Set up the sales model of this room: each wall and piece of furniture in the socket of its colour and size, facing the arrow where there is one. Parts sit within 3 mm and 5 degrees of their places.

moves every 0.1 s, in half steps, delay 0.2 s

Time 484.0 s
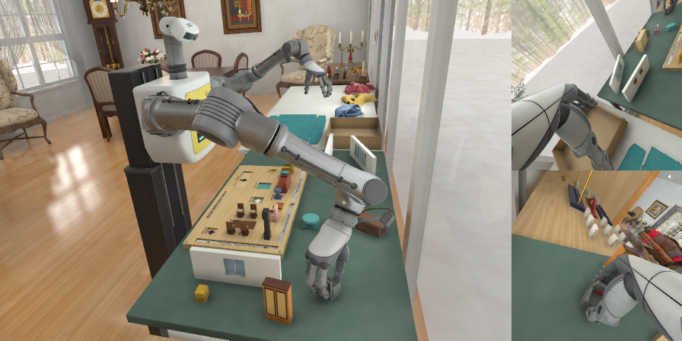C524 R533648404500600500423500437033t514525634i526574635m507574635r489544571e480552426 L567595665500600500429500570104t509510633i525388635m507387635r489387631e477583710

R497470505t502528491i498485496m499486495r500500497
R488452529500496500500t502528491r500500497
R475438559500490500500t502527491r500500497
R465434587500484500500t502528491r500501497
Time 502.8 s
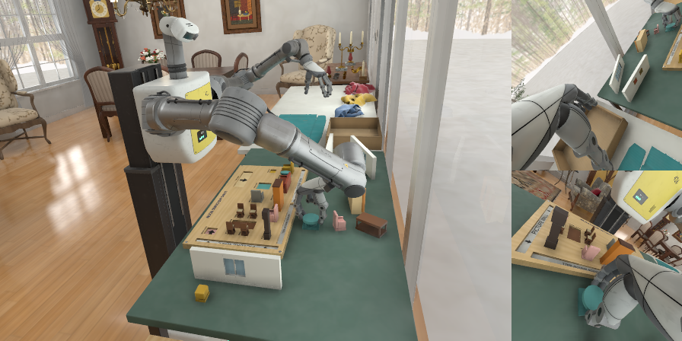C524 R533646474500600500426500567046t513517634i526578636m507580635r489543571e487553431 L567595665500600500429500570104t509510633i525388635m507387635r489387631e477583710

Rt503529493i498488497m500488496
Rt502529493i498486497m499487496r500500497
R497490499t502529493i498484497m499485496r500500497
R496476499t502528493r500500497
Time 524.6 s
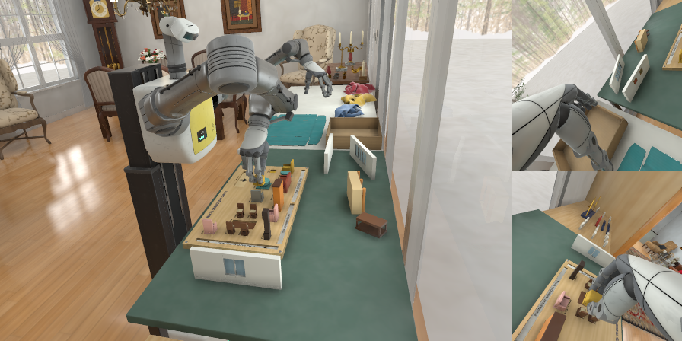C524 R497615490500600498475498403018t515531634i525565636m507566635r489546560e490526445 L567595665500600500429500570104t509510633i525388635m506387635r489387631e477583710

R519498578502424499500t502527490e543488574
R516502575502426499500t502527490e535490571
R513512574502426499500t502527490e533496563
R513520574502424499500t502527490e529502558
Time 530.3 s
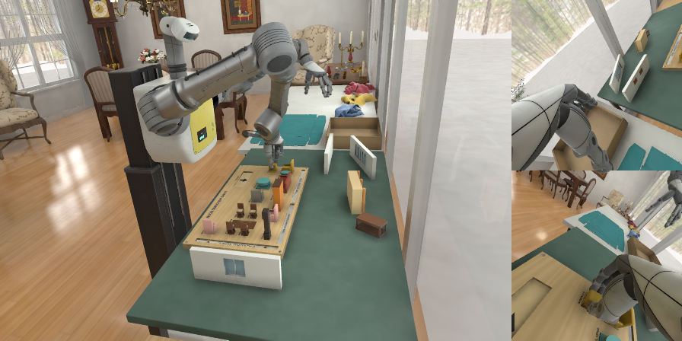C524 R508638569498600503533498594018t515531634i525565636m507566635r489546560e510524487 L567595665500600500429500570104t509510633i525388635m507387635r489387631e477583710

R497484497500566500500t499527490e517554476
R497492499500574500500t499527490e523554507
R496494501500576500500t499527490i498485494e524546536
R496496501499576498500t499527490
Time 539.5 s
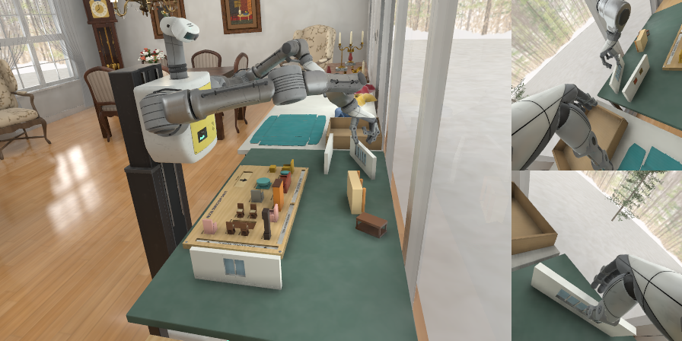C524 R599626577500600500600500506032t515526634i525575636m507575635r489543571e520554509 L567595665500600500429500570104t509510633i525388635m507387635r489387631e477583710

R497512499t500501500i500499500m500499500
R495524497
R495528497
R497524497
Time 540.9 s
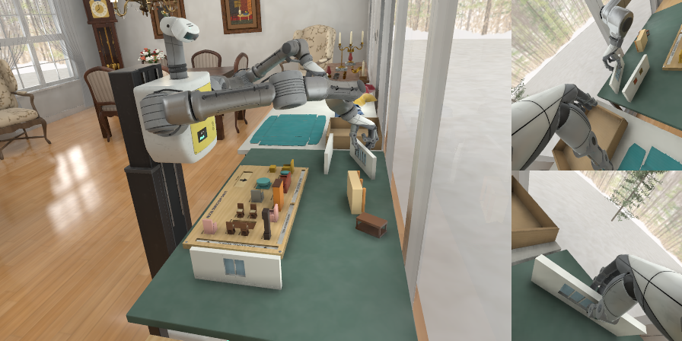C524 R599632576500600500600500506022t515531634i525568636m506570635r489543571e520557509 L567595665500600500429500570104t509510633i525388635m507387635r489387631e477583710

Rt501504500i500493499m500495500
Rt501506500i500493500m500495500
Rt500502500i500499500m500495500
Rm500495500
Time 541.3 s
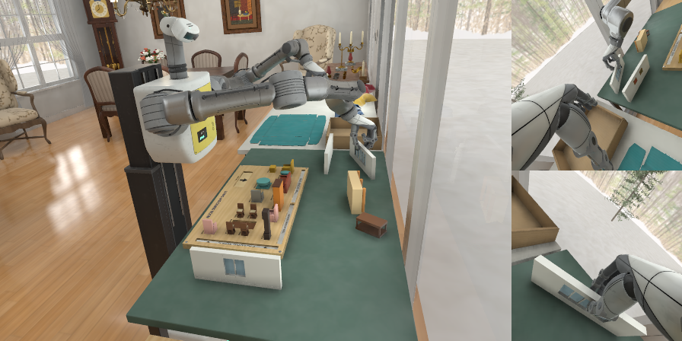C524 R599632576500600500600500506012t516534635i526561636m506562635r489543571e520557509 L567595665500600500429500570104t509510633i525388635m507387635r489387631e477583710

Rt501508498i499493498m500498499
Rt502520494i498488496m500494496r500500498
Rt503530489i497484494m499489493r500500497
Rt504532487i496483493m499487493r500500497
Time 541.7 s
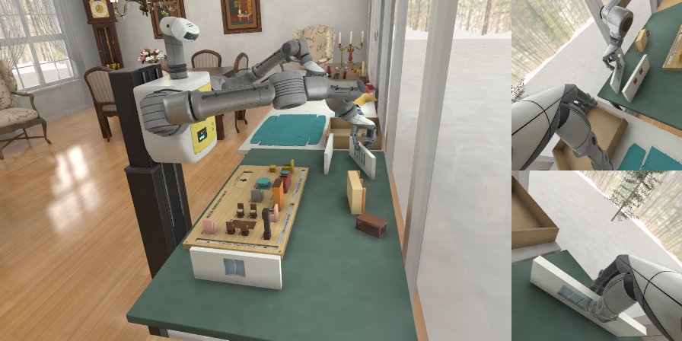C524 R599632576500600500600500506010t516534635i526560636m507560635r489543571e520557509 L567595665500600500429500570104t509510633i525388635m507387635r489387631e477583710

R496494499t504531487r500500497
R495480497t503531487r500500497
R489460493t503530488r500500497
R466434479502504499500t503530488r500500497
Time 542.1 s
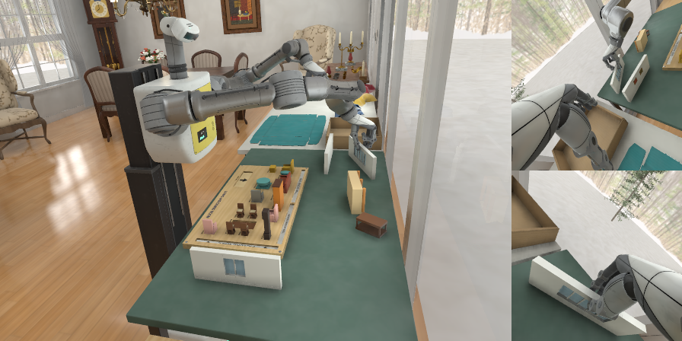C524 R599631576500600500600500506008t516536635i527560636m507560635r489543567e520557509 L567595665500600500429500570104t509510633i525388635m507387635r489387631e477583710

R440414465502508499500t503530488r500501497
R420406452500510500500t503530488r500501497
R409410445498512501500t503530488
R407422446498512501500t503530488r500501498
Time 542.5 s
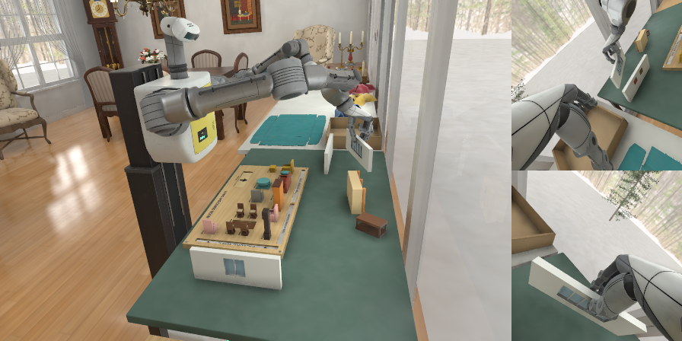C524 R591618571501600501600499502008t516536635i527559636m507560635r489544563e517540497 L567595665500600500429500570104t509510633i525388635m506387635r489387631e477583710

R407434446499512503500t503530488
R401458441499514503500t503530488r500502499
R393482436499516503500t503530488
R394504438499514503500t503530488
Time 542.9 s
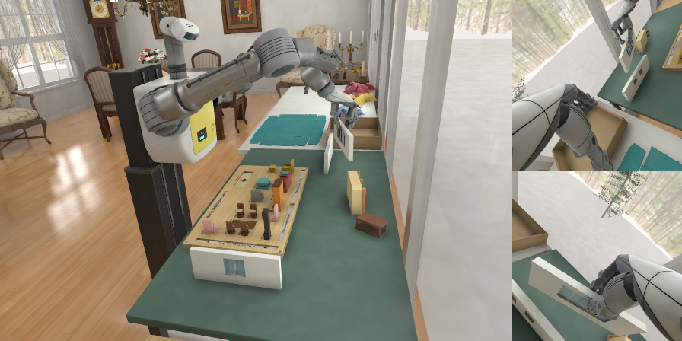C524 R569603558502600500600498492008t516536635i527559636m507560635r489546561e509524484 L567595665500600500429500570104t509510633i525388635m507387635r489387631e477583710

R399518442499512503500t503530488
R401542441499514503500t503530488
R401564441499514503500t503530488
R407576446499512503500t503530488
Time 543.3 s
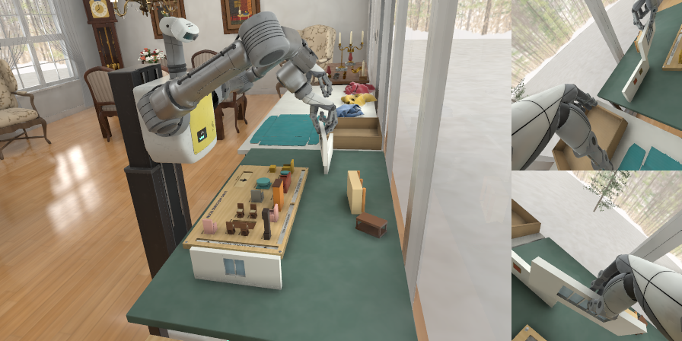C524 R548607546502600500598498482008t516536635i527559636m507560635r489547560e503518474 L567595665500600500429500570104t509510633i525388635m506387635r489387631e477583710

R420576452498510501500t503530488e513524496
R443564468498508501500t503530488e516526505
R469544483t503530488e515524508
R487522494t503530488
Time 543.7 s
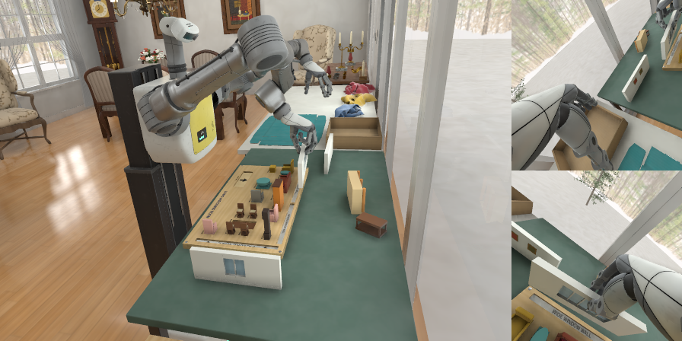C524 R533621537503600500597497476008t516536635i527559636m507560635r489547560e505523471 L567595665500600500429500570104t509510633i525388635m507387635r489387631e477583710

Rt503530488
Rt503530488i495482493
Rt503530488
Rt503530488
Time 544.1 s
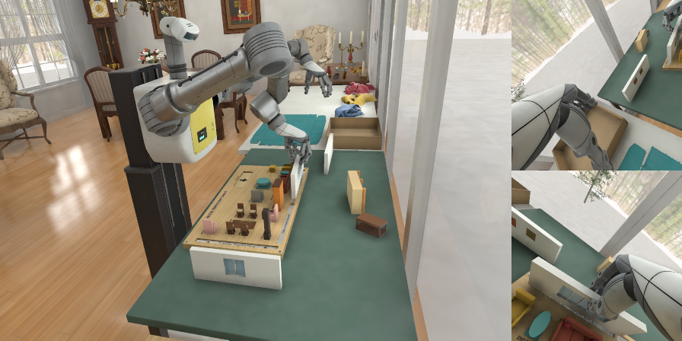C524 R531625535502600499597498474008t516536635i526559636m507560635r489547560e506525472 L567595665500600500429500570104t509510633i525388635m507387635r489387631e477583710

R500502500499504503500t503530488
R501504502499508503500t503530488
R501504502t503530488
R500504500t503530488
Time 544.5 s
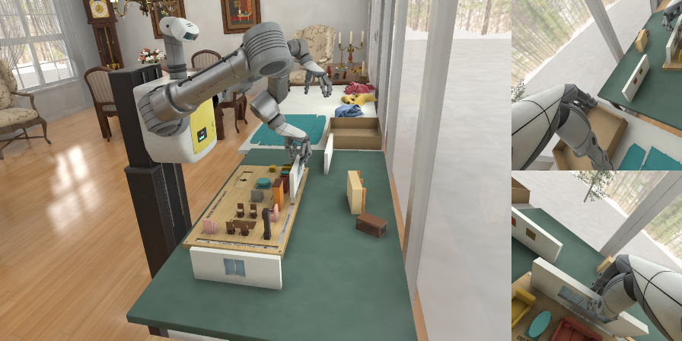C524 R531626536501600499596499473008t516536635i525560637m507560635r489547560e507525473 L567595665500600500429500570104t509510633i525388635m507387635r489387631e477583710

R497506497t503530488
R497508497t503530488
R497508499t503530488
R499504503t503530488
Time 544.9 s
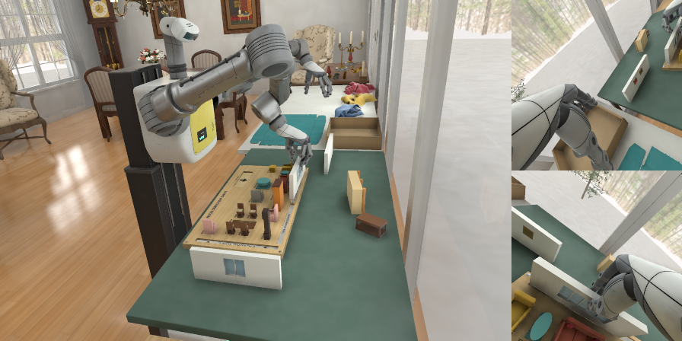C524 R531627536501600499596499471008t516536635i525560637m507560635r489547560e507527474 L567595665500600500429500570104t509510633i525388635m507387635r489387631e477583710

R499504503t503530488
R497506499504500499500t503530488
R496506495t503530488
R497504497504500499500t503530488
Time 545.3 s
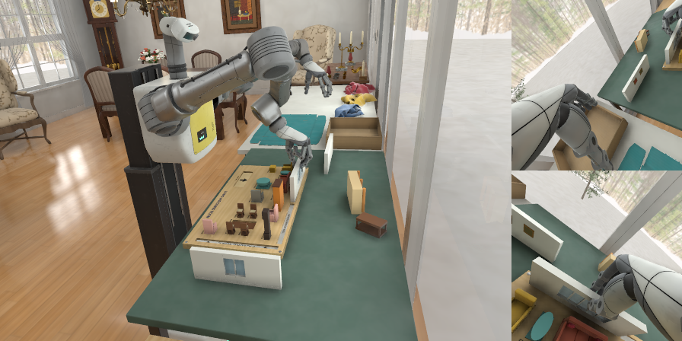C524 R531629536501600499596499471008t516536635i525559637m507560635r489547560e508528474 L567595665500600500429500570104t509510633i525388635m507387635r489387631e477583710

R496502499t503530488
Rt503530488m499488494
R497502499t502530488
R497498499t502530488
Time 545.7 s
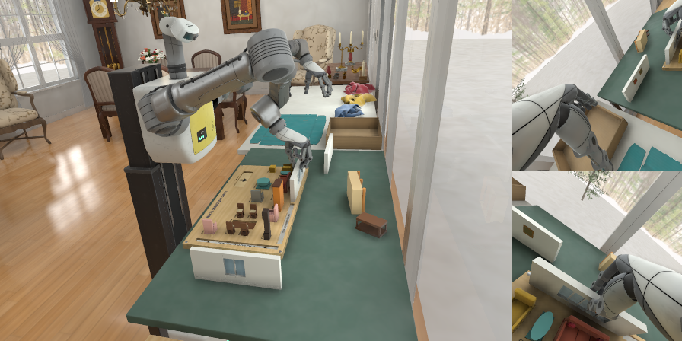C524 R531629536502600501596499471008t516536635i525559637m507560635r489547560e508528473 L567595665500600500429500570104t509510633i525388635m506387635r489387631e477583710

R497498499t502530488
Rt502530488
Rt502530488
R497498499t502530488
Rt502530488
Rt502530488
Rt502530488
Rt501527489i497484493m500489494
R497500499t500513497i499493498m500495498
Rt500499500i500501500m499500500
R497502499m499501500
R497502499i499501500
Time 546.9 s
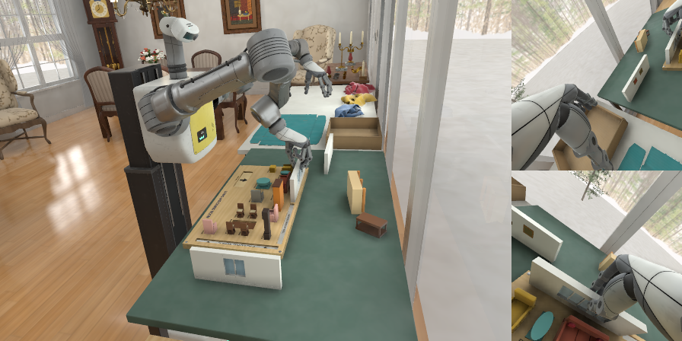C524 R531629536502600501596499471010t516534635i526560637m506561635r489547560e508528472 L567595665500600500429500570104t509510633i525388635m507387635r489387631e477583710

Rt500500499m500501500
Rt500499500i500502500m500502500
Rt499496500i500506499m500506500r500499502
Rt499495500i500512500m500507500r500498505
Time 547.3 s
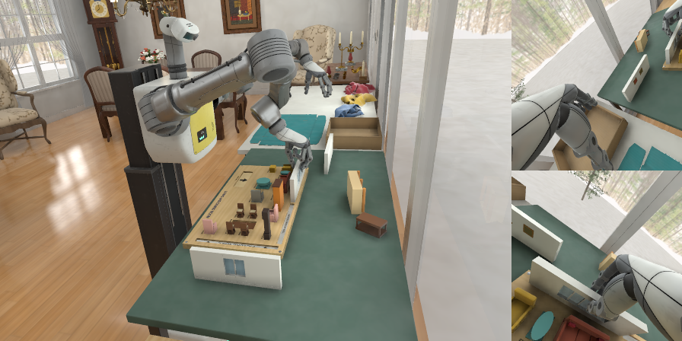C524 R531630536501600501596499471014t516532635i525562637m506563635r489547561e508529473 L567595665500600500429500570104t509510633i525388635m506387635r489387631e477583710

R497484499t500497500i500507499m501505500r500497507
R497462499t500501500r500498507
R497448499i501499499r500499505
R497448499t500502500r500500503
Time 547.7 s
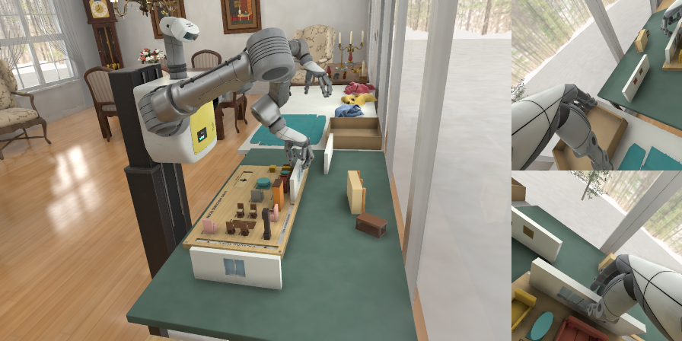C524 R531626536501600501596499471025t515529635i525570636m507569635r489543568e507526472 L567595665500600500429500570104t509510633i525388635m506387635r489387631e477583710

R497464499r500500502
R497484499
hold
hold
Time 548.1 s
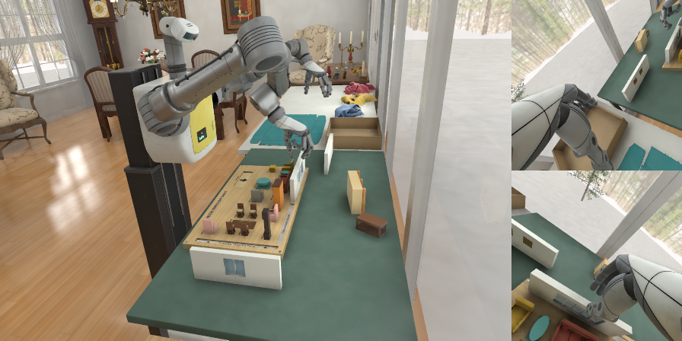C524 R531619536502600501596499471023t515531635i526570635m507569635r489543571e503521470 L567595665500600500429500570104t509510633i525388635m507387635r489387631e477583710

hold
B495502500
B483507500
B469512500
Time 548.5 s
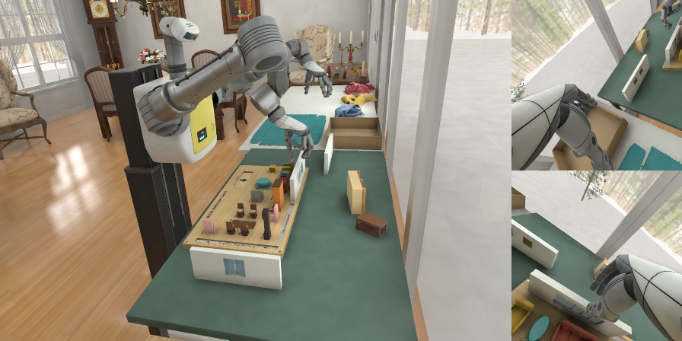C524 R530619536501600501596499471023t515531635i526570635m507569635r489543571e503521470 L566595665500600500429499570104t509510633i525388635m507387635r489387631e476583710

B457517501
B450520501
B447521501
B450520501
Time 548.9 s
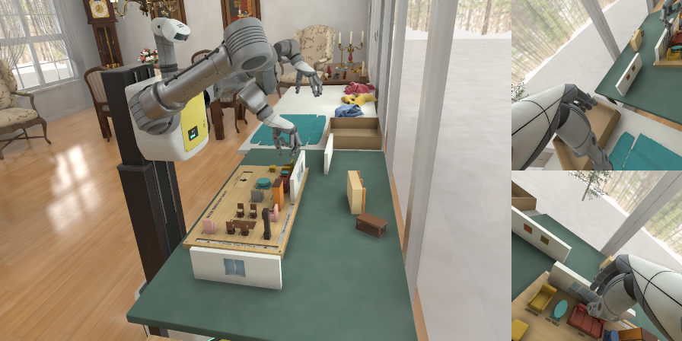C524 R516618547502600501596499471023t515531635i526570635m507569635r489543571e489521482 L551595677500600500429500570104t509510633i525388635m507387635r489387631e461584721

B459517501
B471512500
B485506500
hold
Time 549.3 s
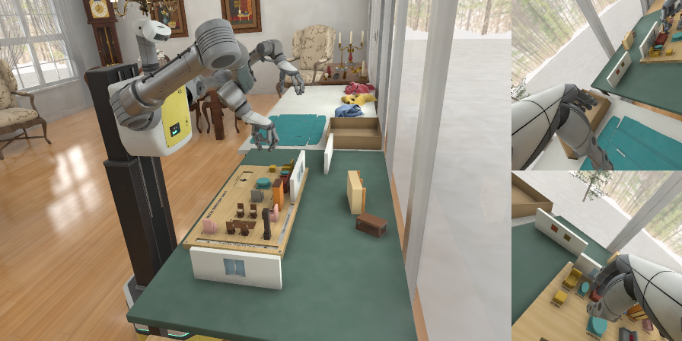C524 R500618559502600501596499472023t515531635i526570635m507569635r489543571e473522493 L535595689500600500429500570104t509510633i525388635m507387635r489387631e446583732

hold
hold
hold
hold
